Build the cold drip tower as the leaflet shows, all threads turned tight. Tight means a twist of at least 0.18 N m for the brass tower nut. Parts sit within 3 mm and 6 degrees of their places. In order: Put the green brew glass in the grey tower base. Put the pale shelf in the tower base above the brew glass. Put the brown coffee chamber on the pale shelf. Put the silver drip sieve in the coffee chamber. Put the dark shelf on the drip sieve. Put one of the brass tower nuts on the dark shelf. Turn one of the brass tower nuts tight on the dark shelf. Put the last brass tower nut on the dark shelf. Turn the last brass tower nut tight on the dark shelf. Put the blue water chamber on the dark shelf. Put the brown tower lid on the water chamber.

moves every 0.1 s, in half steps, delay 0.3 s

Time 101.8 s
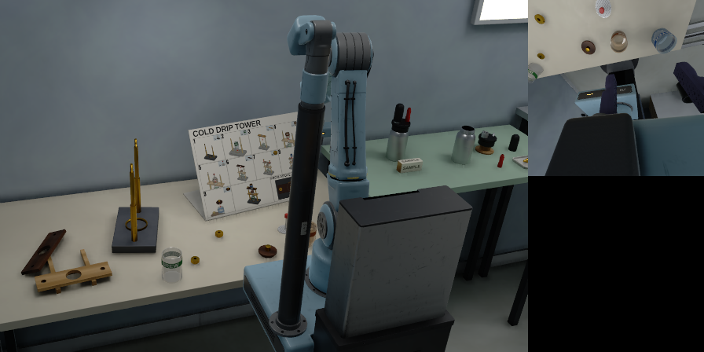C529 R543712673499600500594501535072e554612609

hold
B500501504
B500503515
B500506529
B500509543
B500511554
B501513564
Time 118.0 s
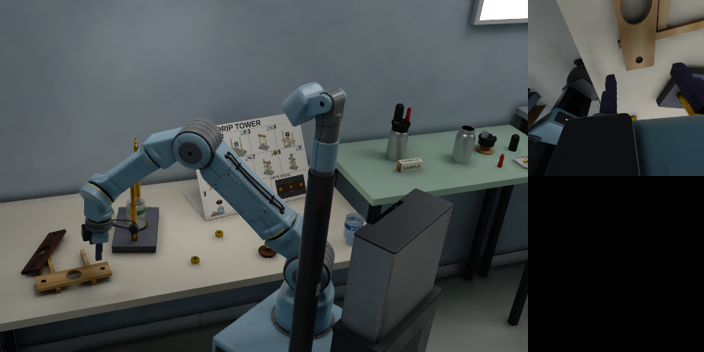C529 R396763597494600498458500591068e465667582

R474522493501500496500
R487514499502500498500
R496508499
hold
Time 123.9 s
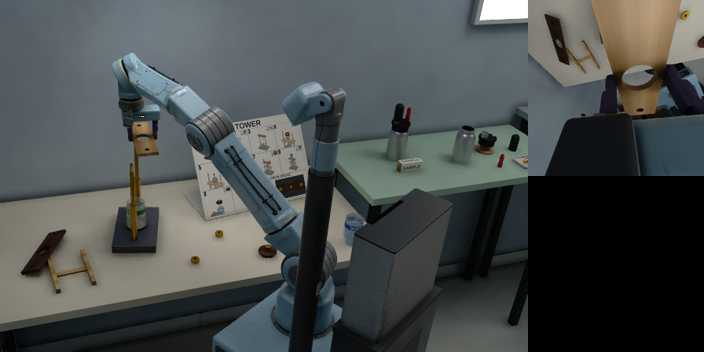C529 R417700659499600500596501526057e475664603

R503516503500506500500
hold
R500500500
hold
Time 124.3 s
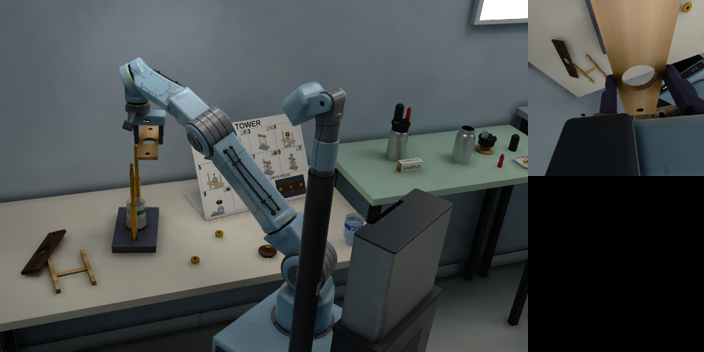C529 R419706664499600500599501510057e475665604

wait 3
R492502500
R482504502
R466506503500500498500
R456508503
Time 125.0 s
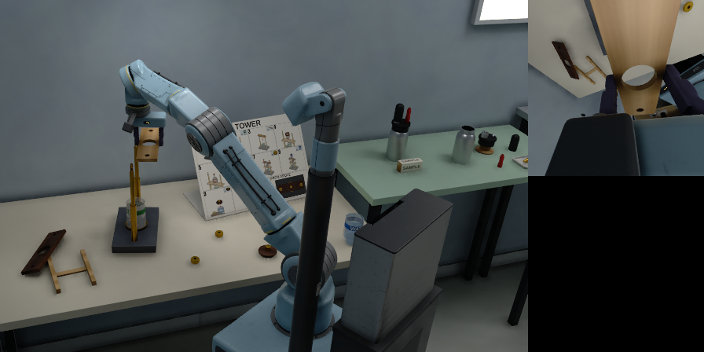C529 R419707664499600500600501509057e475665604

R455514501
R465514501500498500500
R480512502
R492512502
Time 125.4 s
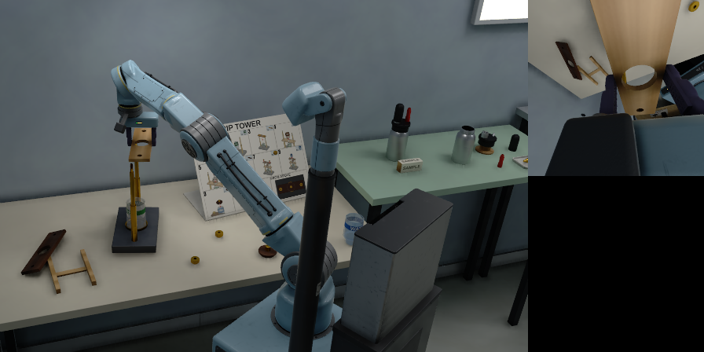C529 R411708664500600500600500509057e469675610

hold
hold
hold
R500502500
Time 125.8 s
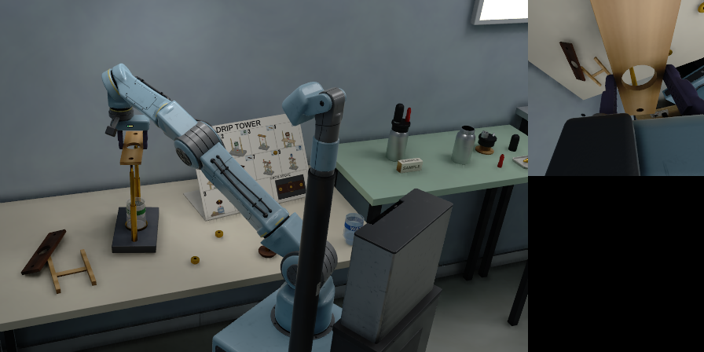C529 R408711665500600500599500510057e467678612

R500504500
R500506500
R500508498
R500510500
R500510500
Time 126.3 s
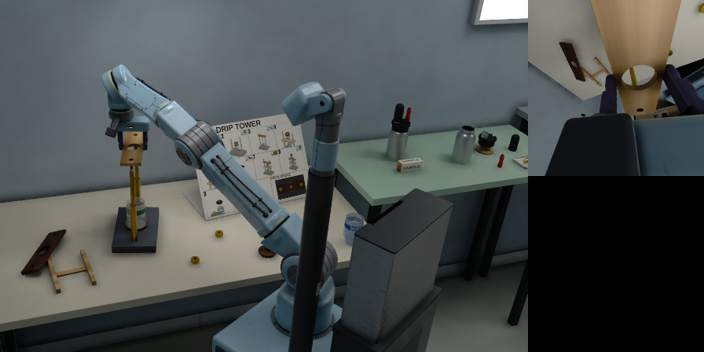C529 R408712665500600500599500510057e467678612

R500510500
R500510500
R500510500
R500510500
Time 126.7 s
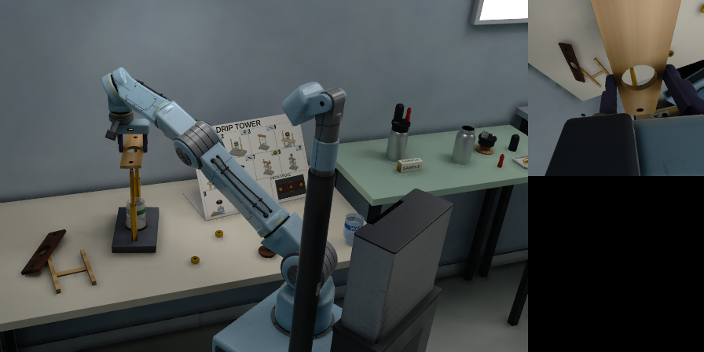C529 R408714665500600500599500510057e467677611

R500510500
R500510500
R500510500
R500510500
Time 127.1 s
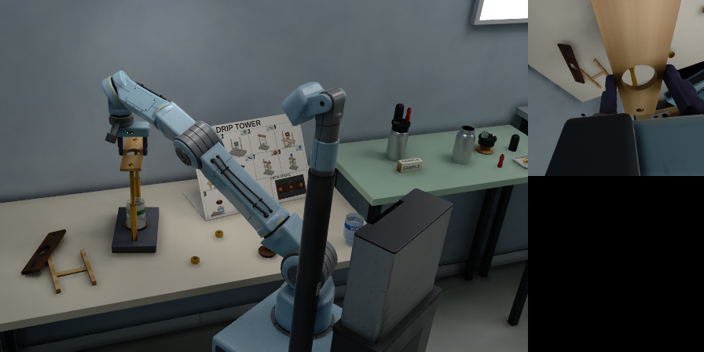C529 R408716664500600500599500510057e467677610

R500510500
R500510500
R500508498
R500508500
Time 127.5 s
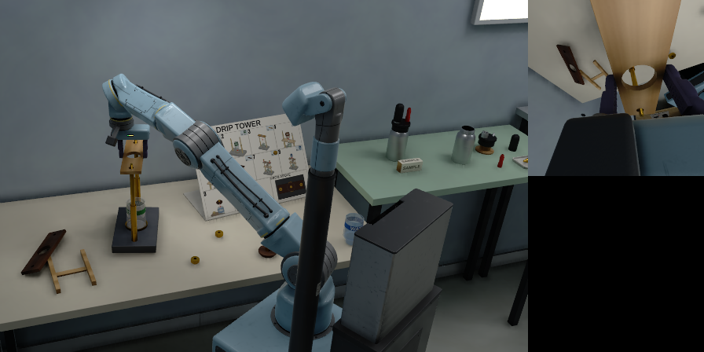C529 R408719665500600500599500510057e467677609

R500506500
hold
hold
hold
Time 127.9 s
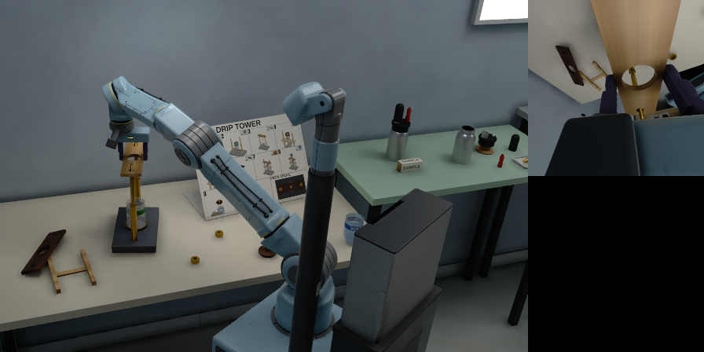C529 R408720665500600500599500510057e466677609

R500508500
R500520500
R500536500e495504485
R500546498500500502500
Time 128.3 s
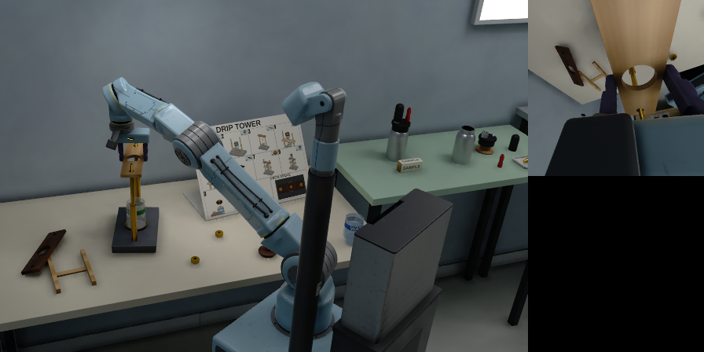C529 R408721665500600500599500510057e466677609

R500552498
R500548500
R500550500
R500548500
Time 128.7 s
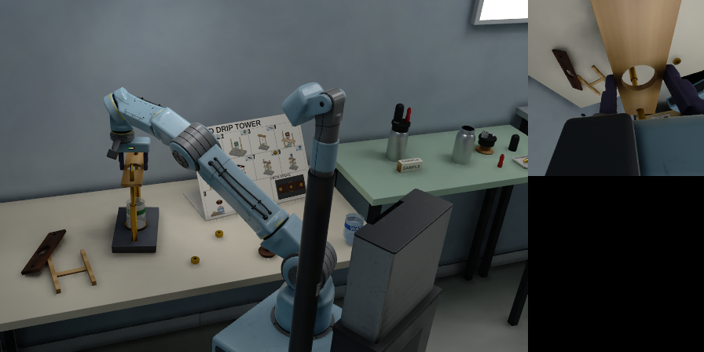C529 R408729665499600500599501510057e465677607

R500542500
R500534498
R500524498502500500500
R500518498
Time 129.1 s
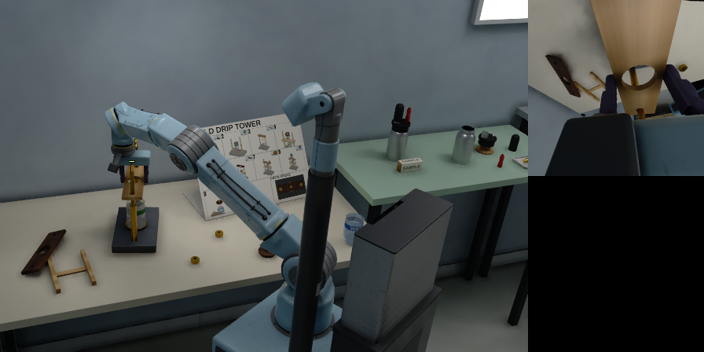C529 R408740665499600500599501510057e464678606

R498514498
R498512498
hold
hold
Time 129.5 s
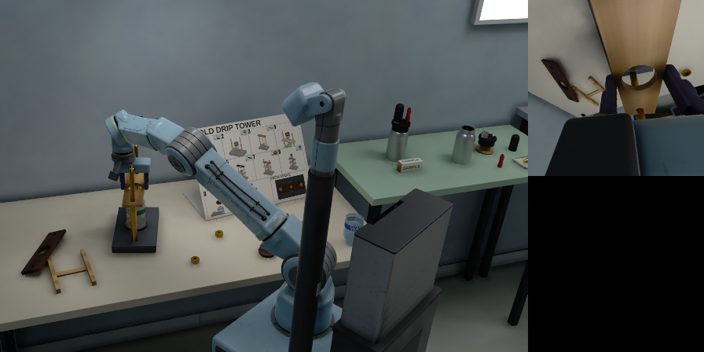C529 R408746665500600501599500510057e462680606

R500500500500500500500
hold
hold
hold
R500500500500500500511
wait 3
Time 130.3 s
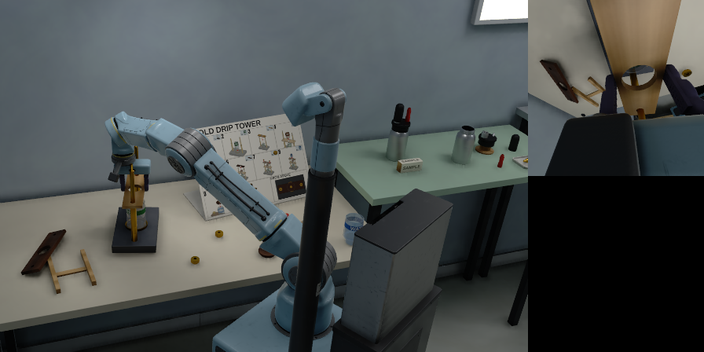C529 R408746665500600501599500510057e462680606

hold
R496498499
R489498498
hold
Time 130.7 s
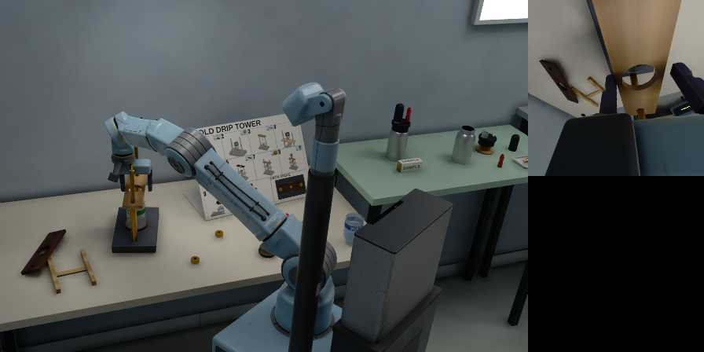C529 R408746665500600501599500510068e462680606

hold
R500500500
hold
hold
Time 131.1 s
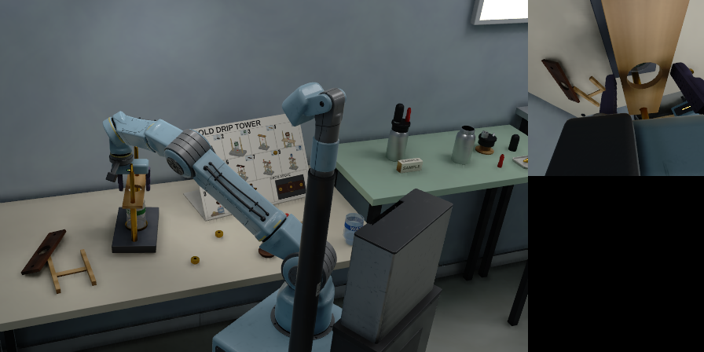C529 R406746664500600501599500510068e462681606

R500490500
R500478500
R502454502
R507430503500500500504
R521420510
R537424519
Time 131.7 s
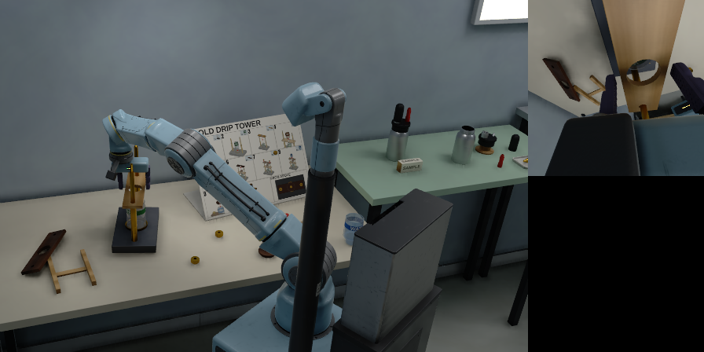C529 R406744664500600500599500510068e462681606

R555446529
R573474533
R586500537
R593514535
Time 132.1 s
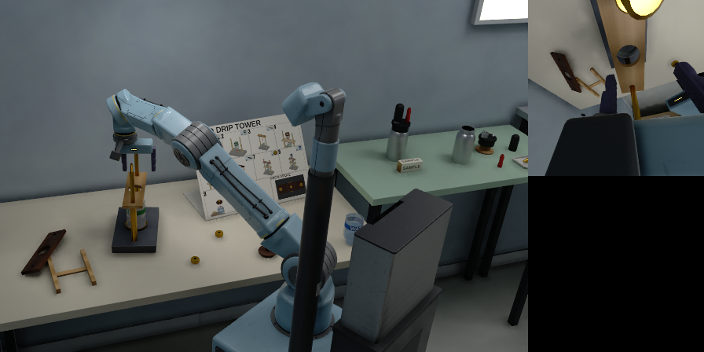C529 R412726667500600501599500510072e469673608

R598524528
R600526517
R599524505
R600526499
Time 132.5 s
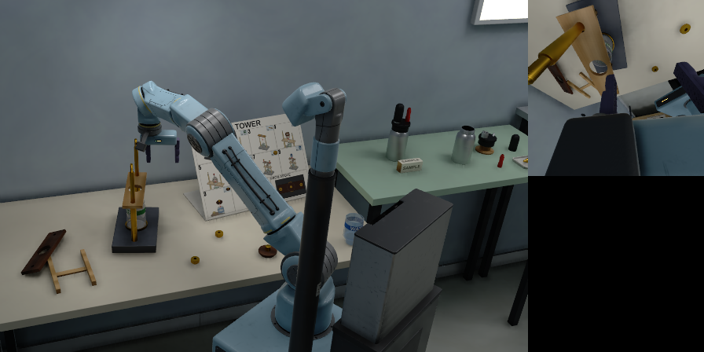C529 R431727675500600501599500510072e478664608

R601526495e536468488
R601526493
R599526487
R601526484498502500500
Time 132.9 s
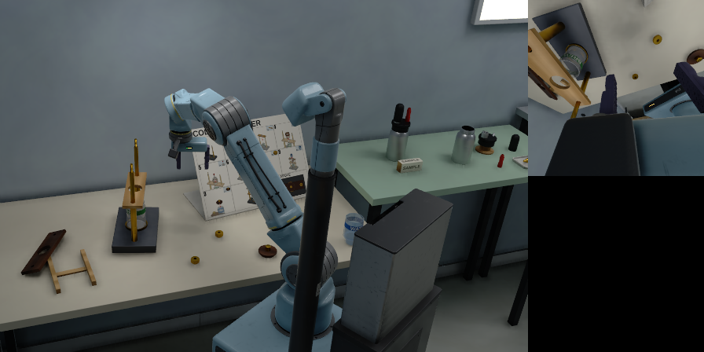C529 R451732676499600501599501510072e486657607

R599526483
R598526481
R600526479
R600526479
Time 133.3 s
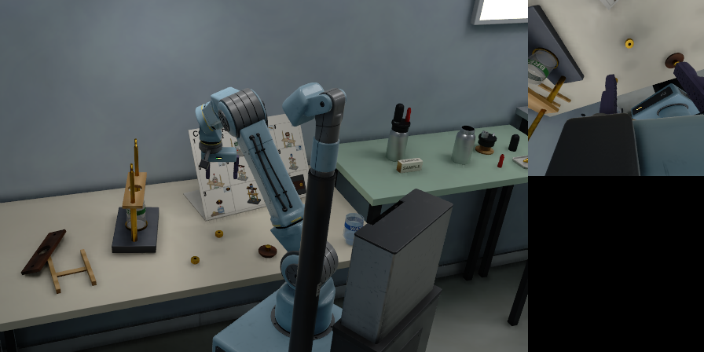C529 R473738674499600500600501510072e495650605

R600526479
R598526479
R598528479
R598530479
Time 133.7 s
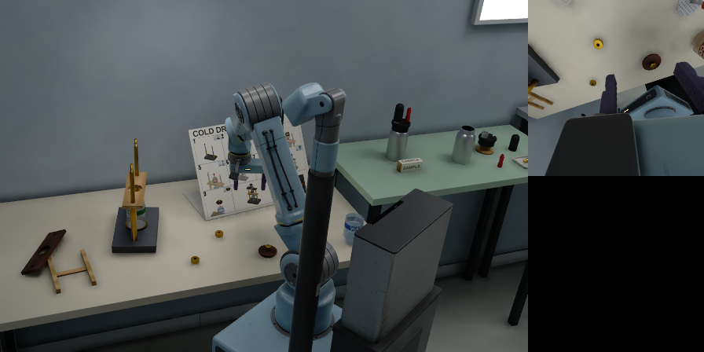C529 R498745669499600500600501509072e507645605

R596532479
R594534480
R582534482
R565532486
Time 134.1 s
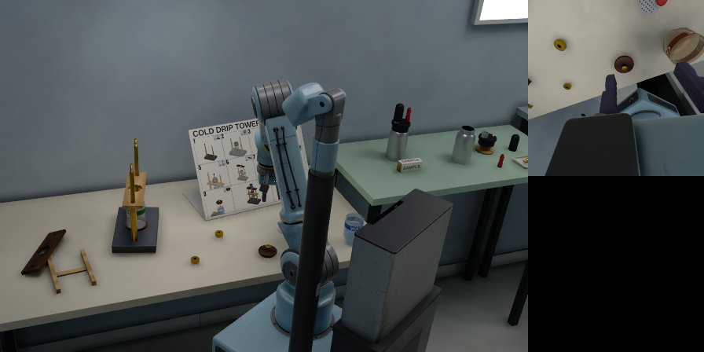C529 R516750666499600500600501509072e514643606

R545530490
R531526493e502512526
R516518497e496510517
R504510499500500498500e498506509
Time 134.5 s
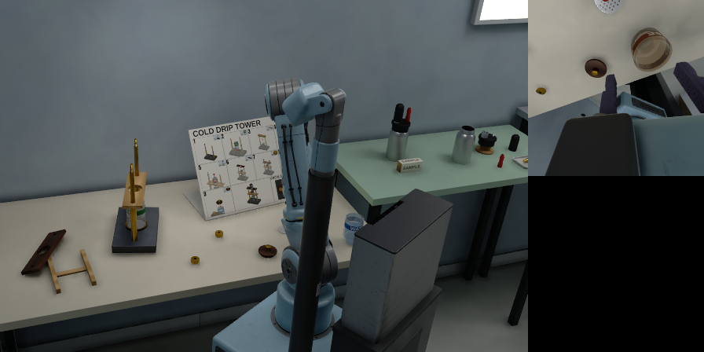C529 R536758662499600500600501509072e522644613

hold
hold
hold
R500508502
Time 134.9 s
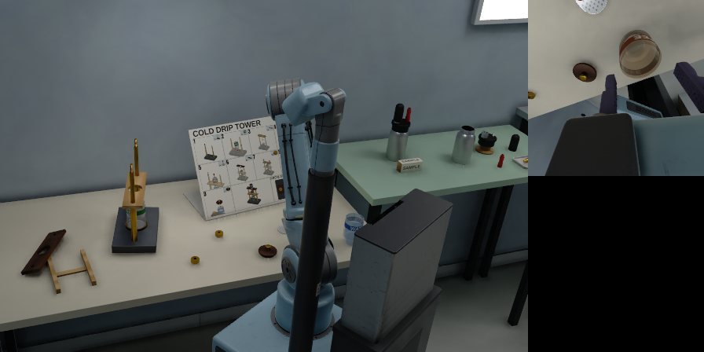C529 R539762661500600500600500509072e521646615

R498518502
R500530502498502500500
R500540502
R503540503
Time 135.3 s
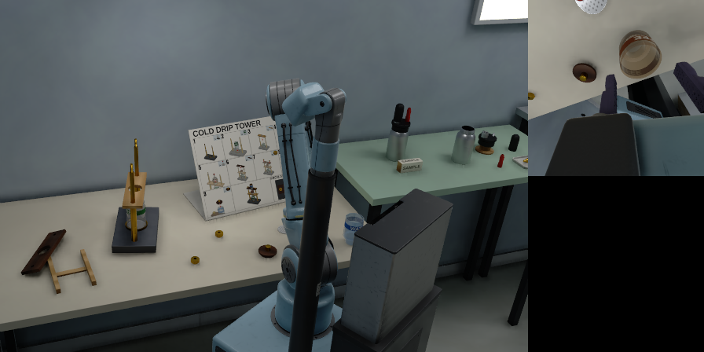C529 R539763661500600500600500509072e521646617

R506534501
R508524500
R506514501
R502506500
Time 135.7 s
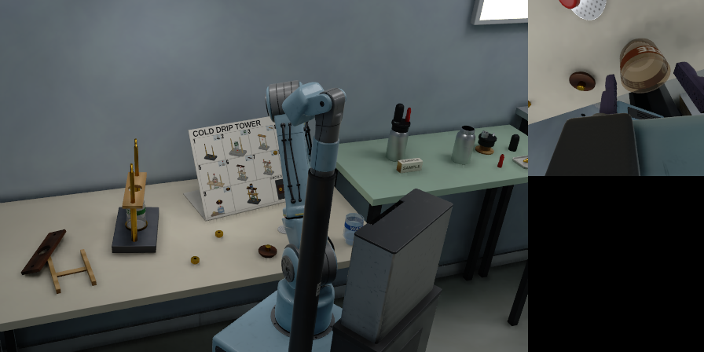C529 R539770662500600499600500508072e521650623

R500502500
hold
R500500500502500500460
R500500500500500500460
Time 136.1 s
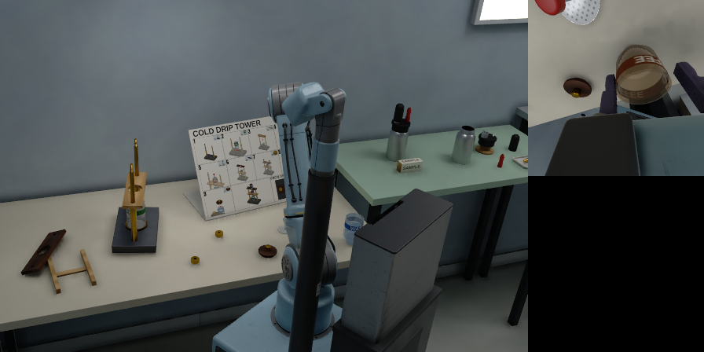C529 R540774662500600499600500508072e523652626

R500500500500500500460
R500500500500500500460
R500500500500500500490
R500500500500500500490
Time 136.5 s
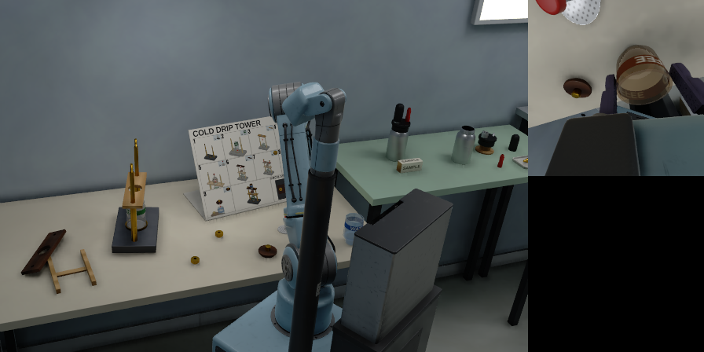C529 R540774662500600500600500508057e523652626

R500500500500500500490
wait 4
R500488500
R498476500
R484464501
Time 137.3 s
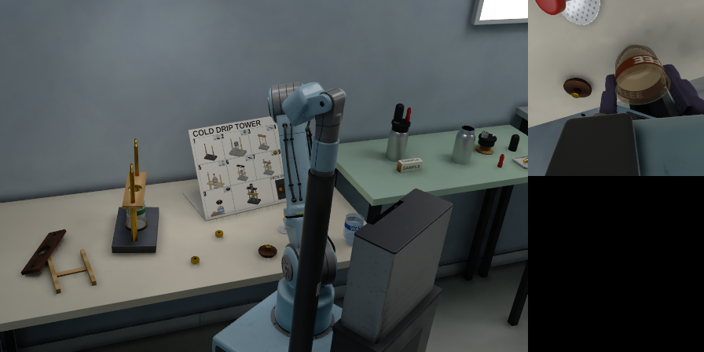C529 R540774662500600500600500508057e523652626

R464456504
R437450503
R417450506
R409454505
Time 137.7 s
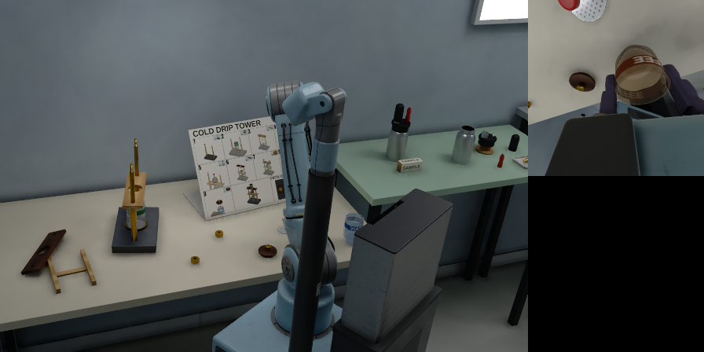C529 R536767662500600500600500508057e520648620

R405456504
R405458504
R401458507
R401462507
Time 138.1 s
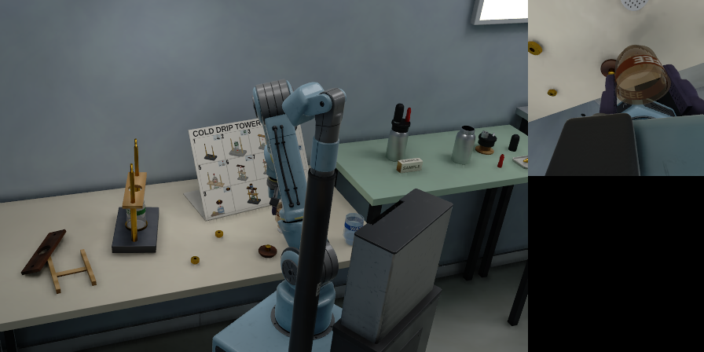C529 R520757663500600500600500508057e513645611

R403464505
R401462505502498500500
R401462507
R401464505
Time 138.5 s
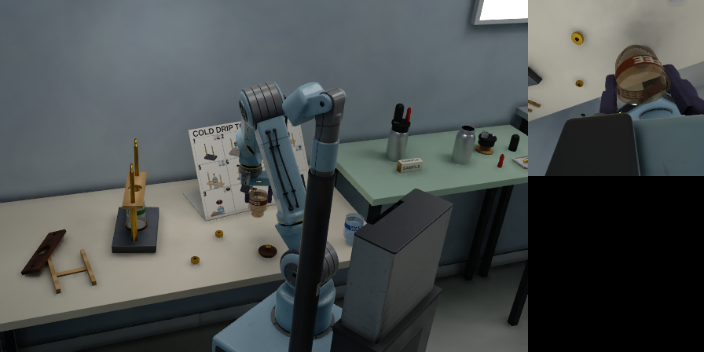C529 R498749664500600499600500508057e506645603

R401464505
R403462505e457518491
R401462507
R401466505
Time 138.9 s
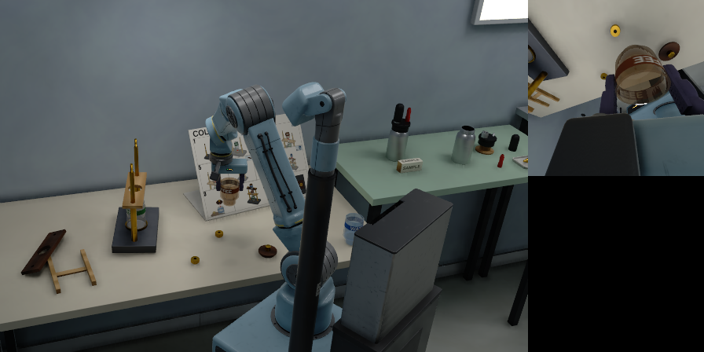C529 R476740664500600500600500509057e499646599

R401466505
R401466505
R401468505
R400470503
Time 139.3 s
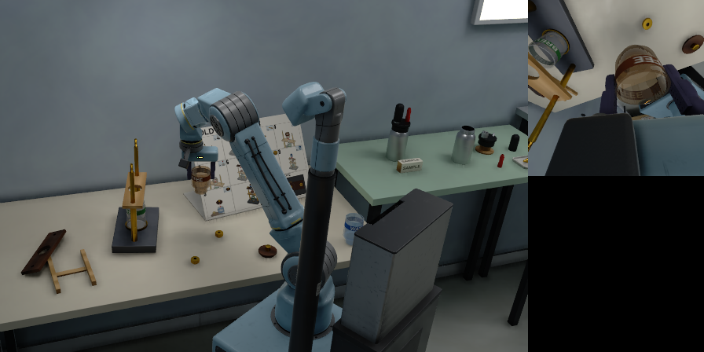C529 R451731666500600500600500509057e487652598

R400474501
R400482499
R402490499
R415504496
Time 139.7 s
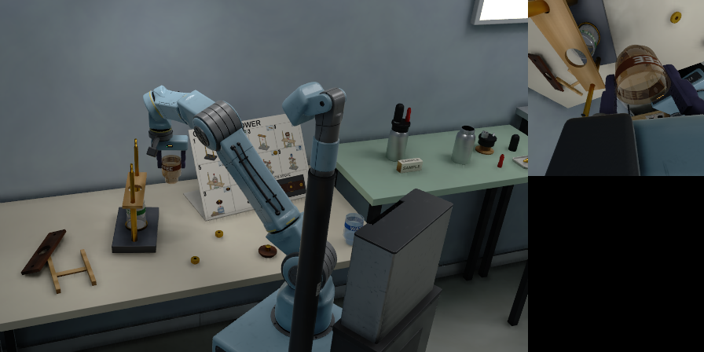C529 R432725666500600500600500509057e480658600

R431516494
R454524498
R475526499
R492516500
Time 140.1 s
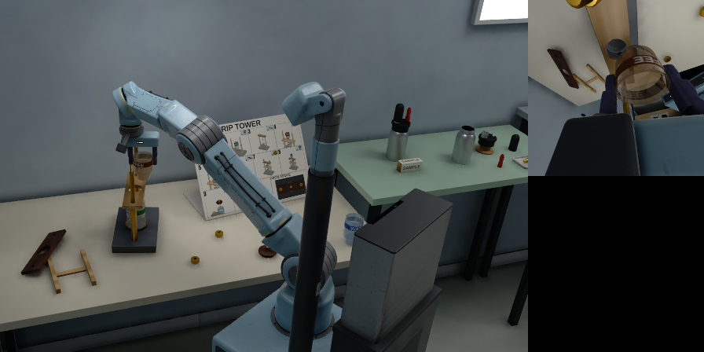C529 R413724665500600500600500509057e469671606

R498508498
hold
hold
hold
